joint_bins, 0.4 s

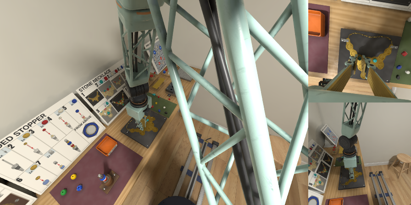R joints -59 37 126 2 17 -33, 345 525 45, 0 1 -100, 100 1 0, 15. Torso joints 143. Camera 46 250 730, 56 34 -75, 52 -85 0

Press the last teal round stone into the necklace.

127 126 128 124 130 132 43 128
